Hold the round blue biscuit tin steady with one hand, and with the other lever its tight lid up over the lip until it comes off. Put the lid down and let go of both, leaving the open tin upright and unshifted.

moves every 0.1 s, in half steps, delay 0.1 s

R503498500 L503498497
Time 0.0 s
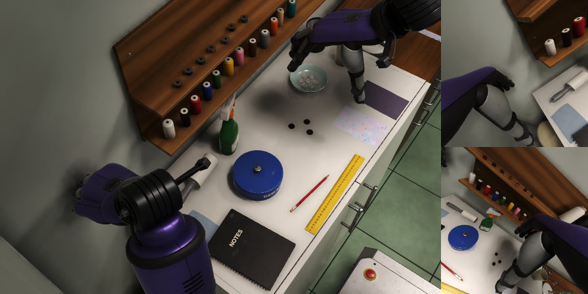C556 R563729456500600500422500562168t526482716i537682718m507683719r478684713l451681680e677674519 L439748368500600500578500438168t526518716i537318718m507317719r478316713l451319680e499764276

hold
Li502500500m501500500r500518502l500504502
Li503500500m502500500r501572489l503539511
Li504500500m503500500r503603448l510593492
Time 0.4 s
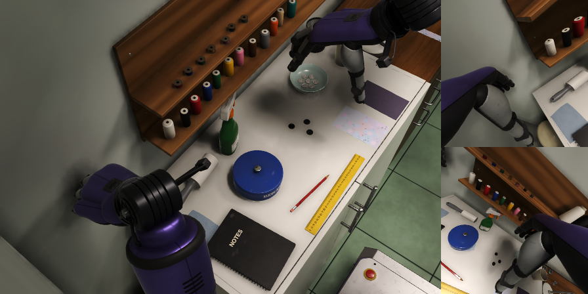C556 R563729457500600500422500562168t526482716i537682718m507683719r478684713l451681680e677675519 L439748368500600500578500438168t526518716i538318718m507317719r478327714l451322682e499764276

Lm503500500r504589407l513606444
Lr504541418l507566419
Ll504519435
Ll500499477
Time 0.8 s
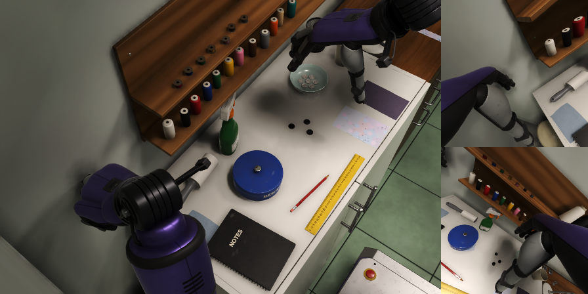C556 R563729457500600500422500562168t526482716i537682718m507683719r478684713l451681680e677675519 L439748368500600500578500438168t526519716i541318718m511317719r482430622l462433621e499764276

Lr500500497l501500497
Ri499500500m500497500 Ll501500497
R503498497i496500500m500466497r500482502l500496502 Ll501500497
Ri493500499m501423474r501428488l503461511 Ll501500497
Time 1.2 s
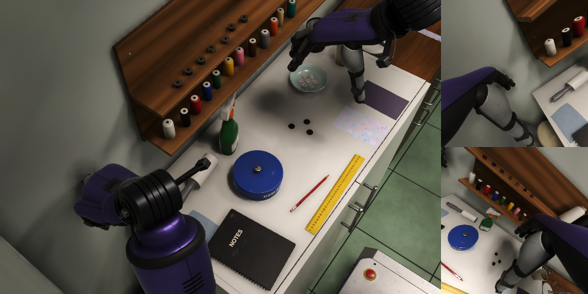C556 R563729457500600500422500562168t526482716i536682718m507681719r478684713l451681680e677675519 L439748368500600500578500438168t526519716i541318718m511317719r482430616l463432608e499764276

Ri491500499m503405433r503397448l510407492 Ll500500497
Rm503431425r504412407l513394444
Rm503471446r504459419l507434419
Rl503481435
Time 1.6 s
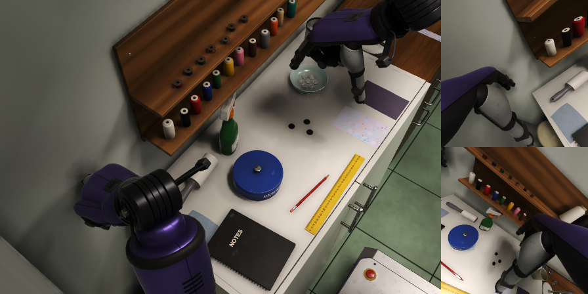C556 R563729456500600500422500562123t526481716i527682717m510579648r482571641l462572652e677675519 L439748368500600500578500438168t526519716i541318718m511317719r482430616l462432604e499764276

Rm501498489l500501477
Rm500500492r500500496l501500497
R498502496499498502500t500504501i500494502l501500496 L503504503502500501500t500496501i500505501m500504500
R485522490493494505500t500505501 L514530517513498506500t500495501m500505500
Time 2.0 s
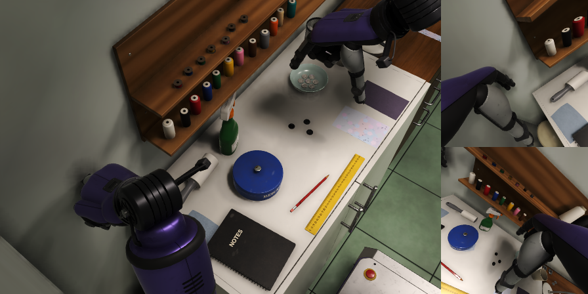C556 R563729456500600500422500562122t526481716i527682717m511576631r482570617l462568610e677675519 L439748368500600500578500438168t526519716i541318718m511317719r482430616l462432604e499764276

R468544482485490508500t500504501 L527562533526496509500t500496501m500505500
R459560477478486511500t500503501 L541586542532496508500t500498501e569592433
R454564474476484514500 L550584544533494507500e558572402
R455566473476484516500 L570564540531492500500e561564433
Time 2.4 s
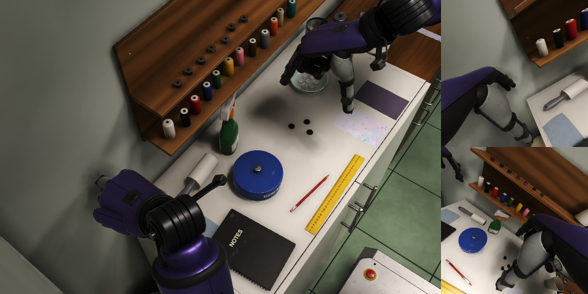C556 R555739452496599489416503555114t527486718i527676719m511576630r482570615l463568605e679683520 L445761377494598518580515441166t526514717i541323719m511322719r482430616l462432604e509778268

R503498497500500500500 L503498497500500500500
hold
hold
hold
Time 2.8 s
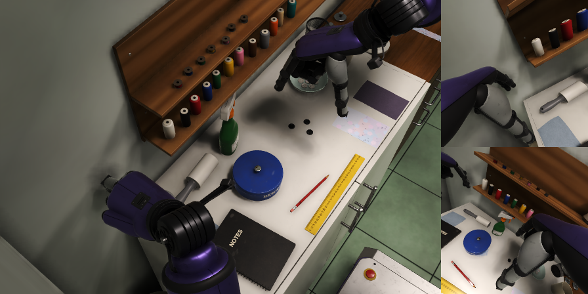C556 R554740451496599486415504553112t527488718i527676719m511576630r482570615l463568605e680687521 L446763379493598521580518442164t526513718i541323719m511323719r482430616l462432604e512781263

hold
R498502496 L506500499
R489516488495496503500 L535504505505496497500
R474538484488492508500 L568512515511494493500
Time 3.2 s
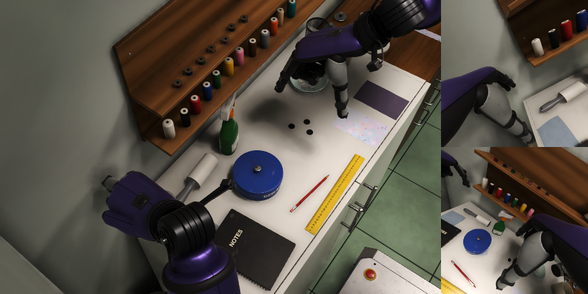C556 R553742450495599486415504553112t527488718i527676719m511576630r482570615l463568605e680688521 L447763379494598521580518443164t526513718i541323719m511323719r482430616l462432604e512781263

R461556481483490512500 L586524522513492490500
R457560477481488513500e512570502 L592526524515492489500
R458560475480488515500 L596526522513492487500
R459558474480490515500 L597522524513492487500
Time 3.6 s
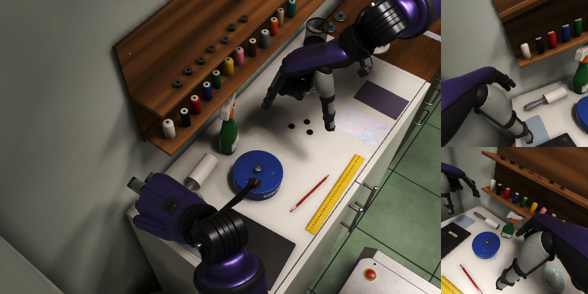C556 R544753446492596474410505544112t527488718i527676719m511576630r482570615l463568605e680698521 L466767385498595532585518450164t526513718i541323719m511323719r482430616l462432604e523791264

R459562471484494513500 L598522526513492485500
R459562468490496512500 L595522530514492483500
R459560461494500511500e473560485 L595518530516492484500
R462556458498504509500e463552482 L597514531517492483500
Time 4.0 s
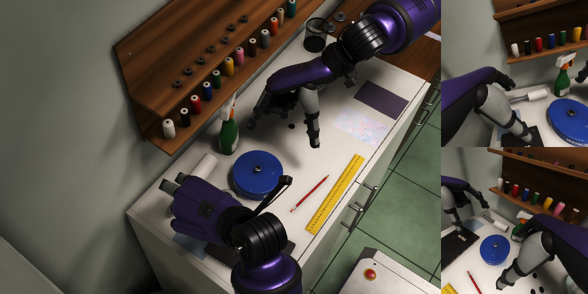C556 R535766439489592463407504538112t527488718i527676719m511576630r482570615l463568605e679710520 L486772391504590544590516460164t526513718i541323719m511323719r482430616l462432604e538801268

R459552461499504507500e457548477 L598514532517492483500e555528512
R458546463499502507500e457544477 L594516534517492483500e541520495
R464540468498500506500 L583526541517492483500e530514483
R472528474498500506500 L568538549516494484500e527512480
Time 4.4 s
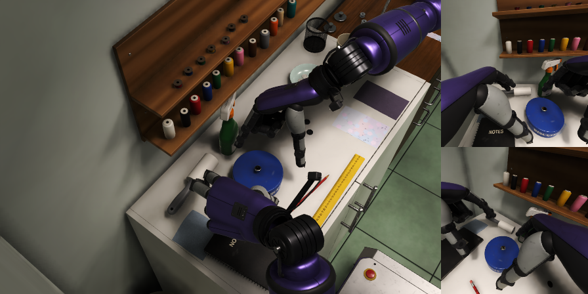C556 R525778431486591462408502538112t527488718i527676719m511576630r482570615l463568605e671718516 L506774399509582557595511470164t526513718i541323719m511323719r482430616l462432604e553809269

R485514487 L543546549512498489500e530512489
L524544540509500492500e515506489
L511524522e493498489
L503508505e488496495
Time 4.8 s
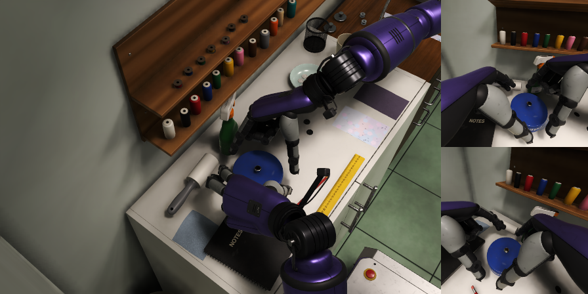C556 R522781429485591461407501538112t527488718i527676719m511576630r482570615l463568605e667722514 L514783409512577563596507474164t526513718i541323719m511323719r482430616l462432604e560812265

hold
hold
L501498498
hold
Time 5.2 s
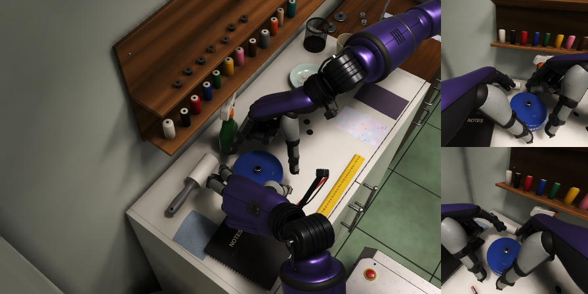C556 R522780429484591461408500538112t527488718i527676719m511576630r482570615l463568605e668722514 L514783409512577563596506473164t526513718i541323719m511323719r482430616l462432604e559812264

R503498497 L503496497
hold
R503496497
hold
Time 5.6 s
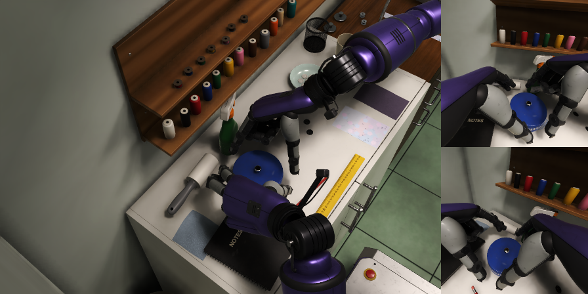C556 R522780429484591461408500538112t527488718i527676719m511576630r482570615l463568605e668722514 L514783409512576563596506473164t526513718i541323719m511323719r482430616l462432604e559812264

hold
hold
R497508497 L503512505
R491516495 L504528514
R485526493 L505540519
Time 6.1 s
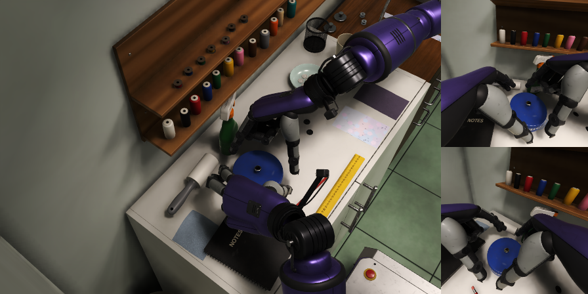C556 R522781428484591461408500538112t527488718i527676719m511576630r482570615l463568605e668722514 L514784409513577563596506473164t526513718i541323719m511323719r482430616l462432604e559812264

R482528493 L505540519t500498500i500502500m500502500
R486526491 L504534517t500495501i500504501m500504500r500499498l501499499
R493520489t500502500i500495500 L504528517t500499500i500503500m500503500r500499500l501500500
R498516490t500510500i500488500 L504522514t500492500i500510500m500510500
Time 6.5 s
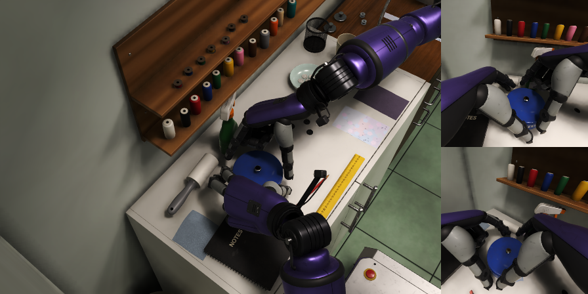C556 R518787427485591461407501538112t527488718i527676719m511576630r482570615l463568605e664726511 L515792414513577563596506473161t526512718i541325720m511324719r482430616l462432604e563813263

R499512492i500488500 L505516509i500510499m500512500
Rt500499500i500501500 L503508505t500493499i501510500m500512500
R501502496t500506502i500496502m500500497r500501498l501501498 Lt500493499i500498500m500505500
Rt500520504i500482503m500499494r500500495l501501495 Lt500501500i500503501m500501500
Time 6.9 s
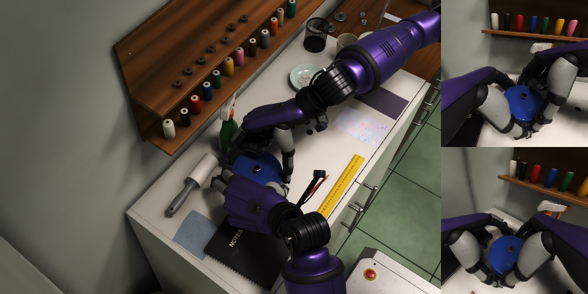C556 R518789426484591461408500538104t526492717i527667719m511576630r482570615l463568605e664728511 L515796416512577563596506473142t526503718i541333719m511337719r483430616l463432604e566814263

Rt501534504i501468503r500500495 Lt500491502i499509501m500504500r500500497l500499498
Rm500500494r500500495l501501496 Lt501481503i499517502m500510500r500500495l501500495
Rt501533503i502470502m501500494r500501495l501501496 Lt501468502i499520502m500515499r500500495l501499495
Ri501470502m501500494r500501495l501501496 L504500498500500500500i499520502r500500495l501499496
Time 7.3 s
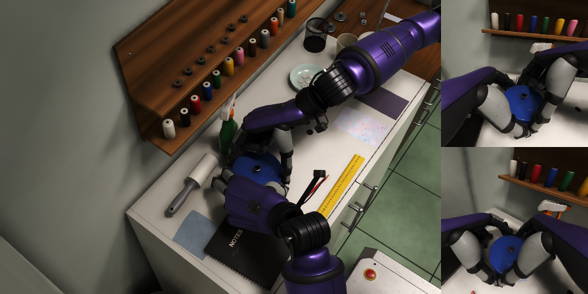C556 R518790426484591461408500538100t526494719i526664721m511576624r483570610l463569600e664728510 L516796417513576563596506473136t527500719i541333719m511342719r483430613l463431602e566814263

Rm500500495r500501495l501501496 Lt501469500i499522501m500511499r500499495l501499496
R501498498m500500495r500501495l500501496 L503500500r500499495l501499496
R501494498500500497500m500500495r500501495l500501496 Lr500499495l501499496
R500492500499500494500m500501495r499501495l500501496 L503502500r500499495l500499496
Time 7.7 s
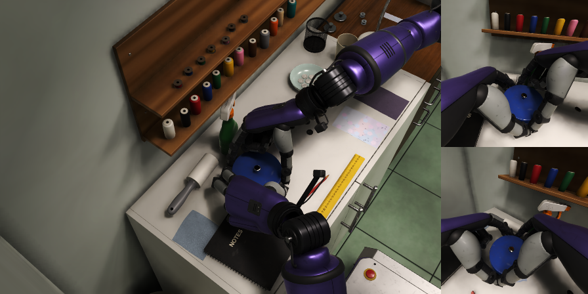C556 R518790426484591461408500538100t527494719i526664721m511576617r483571604l463571595e664728510 L516796416513576563596506474134t527499719i542333719m511344719r483429607l463430596e566814263

R497488500501500493500 L503504500
R496488499502500491500m500502497r499502498l500501497 Lr499499495l500499496e489496501
R497486497502500491500
R498484499502500491500m500502498r500503499l500501498 Lr499498497l500499497
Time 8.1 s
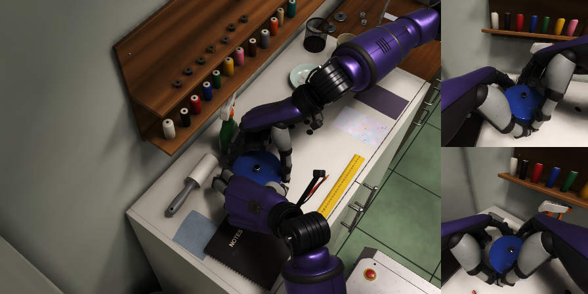C556 R518789426489591461408506538101t527494719i526664721m511577611r482572599l462572591e660725510 L516796417513576563596506473133t527499719i542334719m511344719r483429602l463429592e565814263

R498484499502500491500
R498482499502500494500r500502499 Lt501477501i499515501m499508499l500499499
R498484499503500497500e481486495 Lt500492501i499505501m500503500r500501500l500500501
R501484498 L503502497t500501500i500499500m500499500r500501501
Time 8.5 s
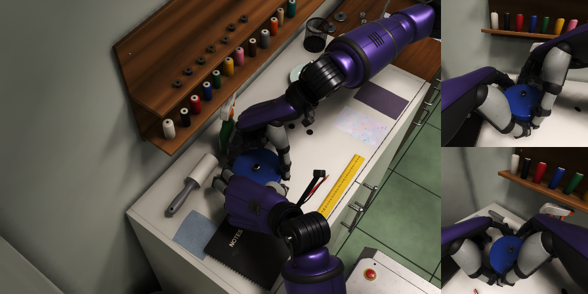C556 R517787425496592461408512538101t527494719i526665721m511579610r483574598l461573589e656721509 L516796417513576563596506473133t527499718i542335719m511344719r482427599l462427589e565814263

R501482498503500505500 Lt500502500i500498500m500498500
R504482498 L501500498t499503500i500497500m500497500
R507484501502500507500 L503498500
R511484506501500508500 Lt499502500m500498500
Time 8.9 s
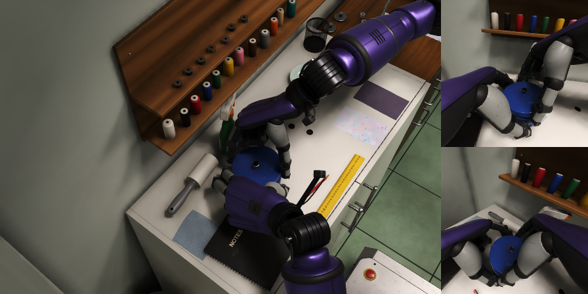C556 R517784425495593463408510538101t526495719i526665721m511579610r483575598l461573589e655719509 L516796416513576563596506473138t527501718i542332719m512342719r483428600l461428590e565814263

R519484511500500510500 Lm500498500
R528484516497498510500 L501498498
R538488523495498512500 Lt499501500
R542492527495500509500e561514520 Lr501500500
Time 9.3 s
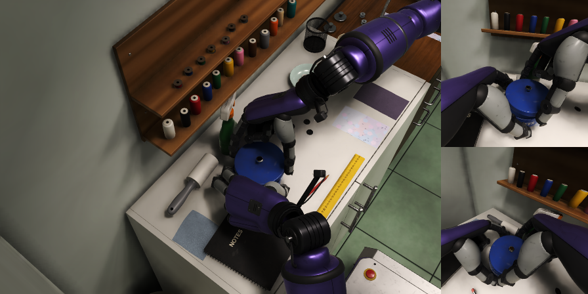C556 R520780428488592463408503538101t526495719i526665721m511579610r483575598l461573589e663720512 L516796416513576563596506473141t527503719i542331719m512340719r483428600l461428590e565814263

R530496517496500505500e535506511
R510498503t500531503i502469502
Lt500499499i500501500m500493500r500501507l501503506
Li500502500
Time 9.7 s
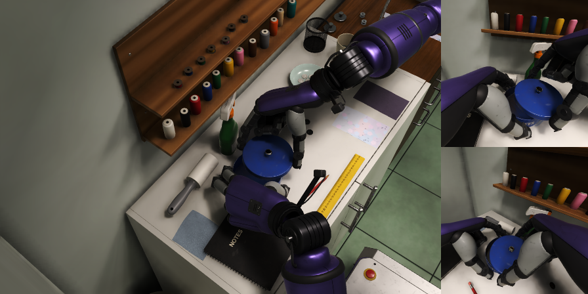C556 R526779432483591461408499538101t526494719i526665721m511579610r483575598l461573589e673721516 L516796416513577563596506473142t527504719i542331719m512340719r484428600l461428590e565814263

R506496499t500528503i501472502r499501499 Lt499498499r500501507l500502506
R522498511t500521503i501480502 Lt500499500l500500503
R544500526501504498500t500516502i500484502 Lt500501500r500501504l500500503
R566502542501506498500t500513502i500487502 Lr499500504l501500503
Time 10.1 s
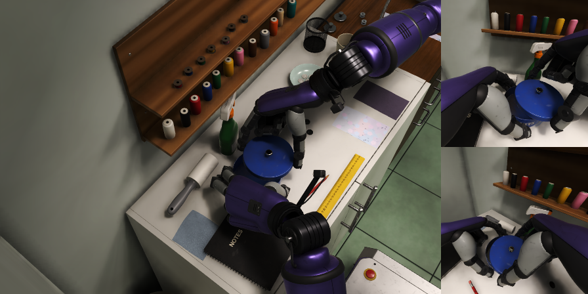C556 R527779433484591461407500538101t526494719i527665721m511579610r482575598l461573589e674721516 L516796416513576563596506473143t527502718i542333719m512333719r484429608l461431597e565814263

R581504549501506498500t500511501i500490501e581498521 Ll501500503
R590506554501508498500t500510501i500491501e594494521 Lr499500502
R595506555500508497500t500508501i500492501e597490518 Ll501501501
R595506558501506496500t501508502i500493501e596488512 Lr500500502l501501502
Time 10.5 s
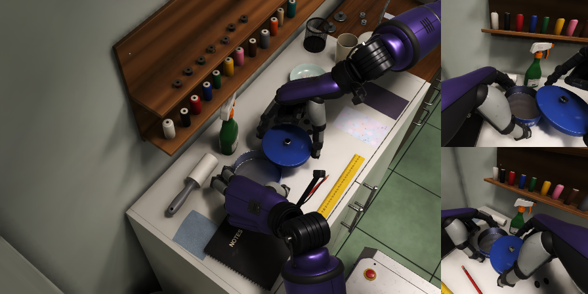C556 R543780443481591464410498544102t526494718i527666720m511579610r482575598l461573589e693720521 L516796417513576563596506473144t527503718i542333719m512333719r483429612l462431601e565814263

R594506559502506494500t501507502e595484508
R594506559502506494500e597480505
R595510558502506494500t500507501i500494501e594480500 Lm499500500r500500501l500500501
R587518554502504494500e589484496 Lr500500501l500500501
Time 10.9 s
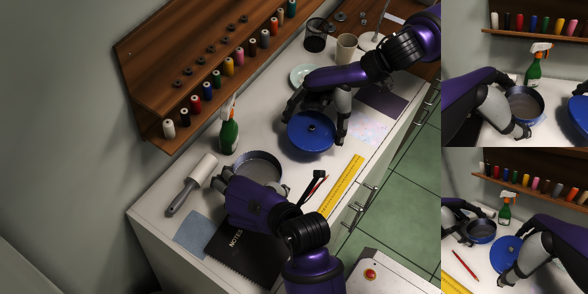C556 R563781456479592467413498549103t526493719i526666720m511579610r482575598l461573589e718717523 L516796416513576563596506473144t527503718i542333719m512333719r483430614l463432603e565814263

R581528549t500506501e579488490
R569540542499502494500e566494490
R559546539e550498490
R550546531
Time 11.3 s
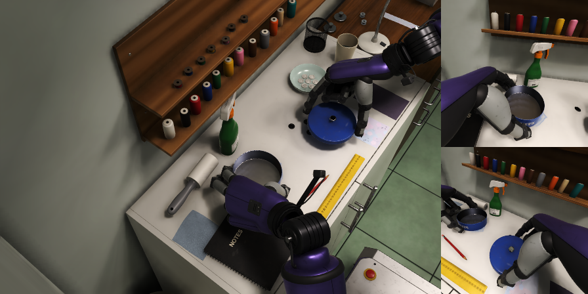C556 R580787467479593468414498552103t526493718i526666720m511579610r482575598l461573589e740713520 L516796417513576563596506473144t527503718i542333719m511333719r483430615l462432603e565814263

R539542525
R523534514
R509526502
R503512497
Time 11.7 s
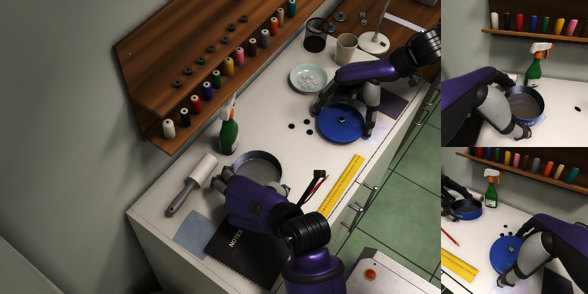C556 R588796473480592468414499552103t526493719i526666720m511579610r482575598l461573589e749713518 L516796416513577563596506473144t527503718i542333719m511333719r483430615l462432603e565814263

hold
Ll501500501
hold
Rt500507501i500495501 Lt500503500i499497500m500497500
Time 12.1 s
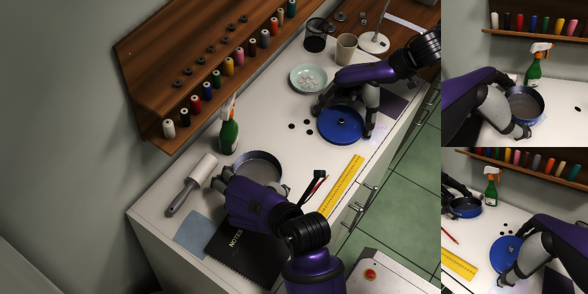C556 R588798473481593468414500552103t526493719i526666720m511579610r482575598l461573589e749714518 L516796416513577563596506473144t527503718i542333719m511333719r483430615l463432604e565814263

Rt500505501i500498501m500498505r500499503l501499503 Lt500507500i499494500m500493500r500500501
Rt500500499i500504500m500497513r500498506l502496510
Rt500497499i500507499m500499512r500496514l501497510
Rt500496499i500507499m500498514r500498508l501497511
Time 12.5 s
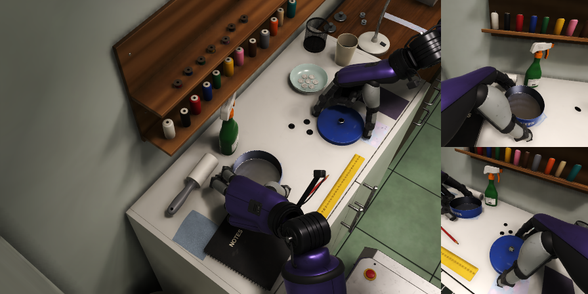C556 R588798473481593468414500552104t526493718i526670720m511576621r482573605l462570597e749714518 L516796416513577563596506473158t527510718i541326719m511326719r483430616l463432604e565814263

Rm500500509l501499507
R501498498t500494499i500504499r500500504l501499505 L500496497t500503500i500497500m500497500
R502484501t500492499i500505499 L499486486t500506499i500500502m500494500
R503466505t500494499 L495472472i500500502
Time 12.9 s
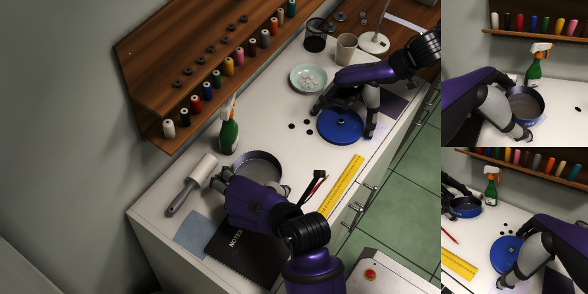C556 R588798473481593468414500552113t526487717i526676719m511576629r482572611l462568604e749714518 L516796416513577563596506473161t526512718i541325719m511325719r483430616l463432604e565814263

R508444506t500498500r500499503 L489450463i500498500
R512430507t500502501l501500500 L485434459t500501500i500495499
R518418507 L479418462e440478523
R523414504 L481412466e432472535
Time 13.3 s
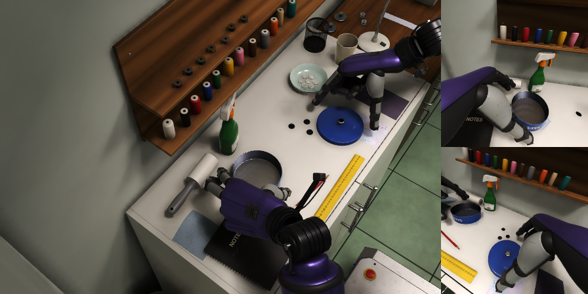C556 R590785475480593468415499552118t526483717i526680718m511576629r483570615l462568604e752710518 L513785408512576564596506474168t526516717i541320719m511320719r483430616l463432604e561813261

R521424499 L482418472e436472540
R517442498 L487434479e447476536
R510468498 L493464489
hold
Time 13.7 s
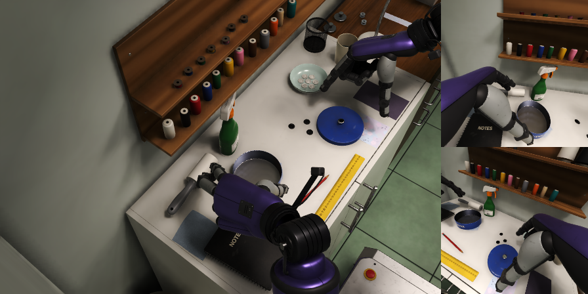C556 R594771475480593469415499552118t526484717i526680718m511576629r483570615l463568604e757703516 L509769403512576564596506474168t526516717i541320719m511320719r483430616l463432604e550808267

L502498501
hold
hold
hold
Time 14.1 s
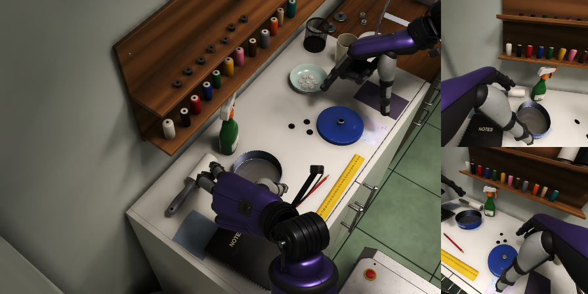C556 R594771475481593468415500552118t526484717i526680718m511576629r483570615l463568604e757703516 L509769403513577563596506473168t526516717i541320719m511320719r483430616l463432604e549807268

hold
hold
hold
hold
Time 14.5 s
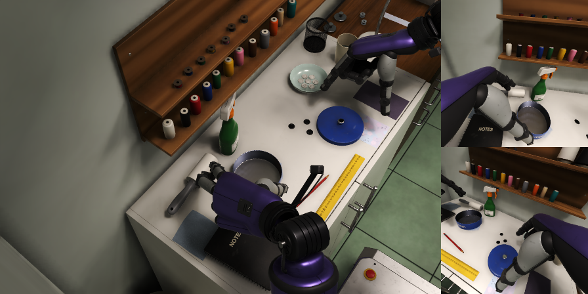C556 R594771475481593468414500552118t526484717i526680718m511576629r483570615l463568604e757703516 L509769403513577563596506473168t526516717i541320719m511320719r483430616l463432604e549807268

hold
hold
hold
hold
